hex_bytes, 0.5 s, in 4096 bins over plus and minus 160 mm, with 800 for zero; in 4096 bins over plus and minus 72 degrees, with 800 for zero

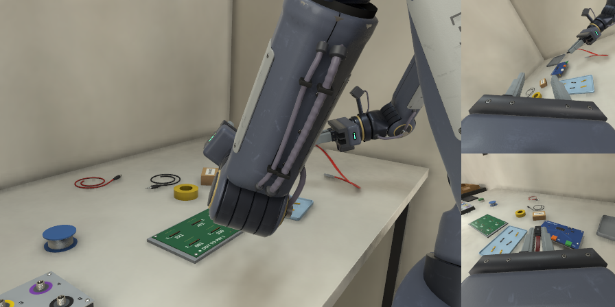R 186 217 894, -96 26 2, 3 0 100, 13. L 25 147 595, 1 -4 100, 80 60 1, 55. Base. Camera 1131, 1 27 96, 100 -3 0

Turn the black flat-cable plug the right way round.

88C7B576F9088087B9FFF8B59BDC0572A97F97EA53800800800
